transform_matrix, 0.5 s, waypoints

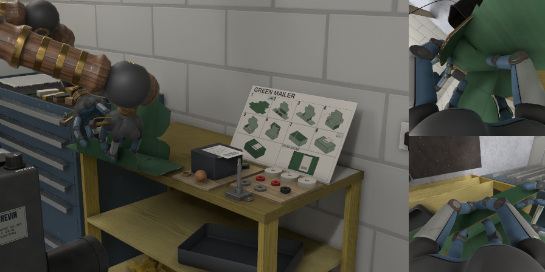R 673 -26 33, 0 42 -91, 77 58 27, 0, tips 0 -10 177, 13 -2 175, 1 10 178, -10 3 175. L 739 137 48, 4 -74 -67, -2 67 -74, 74, tips 0 43 178, 90 -2 180, 0 -50 179, -71 0 180. Base. Camera -244 -1490 573, 64 72 -27, 74 -67 0
right matrix: -0.639 0.769 -0.003 0.673 0.696 0.579 0.424 -0.026 0.328 0.269 -0.906 0.033; gripper: 0.000; thumb: 0.000 -0.010 0.177; index: 0.013 -0.002 0.175; middle: 0.001 0.010 0.178; ring: -0.010 0.003 0.175
left matrix: -0.999 -0.023 0.038 0.739 -0.043 0.672 -0.739 0.137 -0.008 -0.740 -0.672 0.048; gripper: 0.074; thumb: 0.000 0.043 0.178; index: 0.090 -0.002 0.180; middle: 0.000 -0.050 0.179; ring: -0.071 0.000 0.180
base: 0.000 0.000 0.000

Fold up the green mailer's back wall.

right matrix: -0.638 0.770 -0.004 0.673 0.696 0.580 0.423 -0.026 0.328 0.268 -0.906 0.032; thumb: -0.006 0.013 0.160; index: -0.003 0.003 0.166; middle: 0.002 -0.032 0.140; ring: 0.026 -0.001 0.144
left matrix: -0.999 -0.030 0.033 0.739 -0.045 0.670 -0.741 0.137 0.000 -0.742 -0.670 0.044; gripper: 0.088; thumb: 0.000 0.058 0.182; index: 0.075 0.007 0.180; ring: -0.056 -0.001 0.177
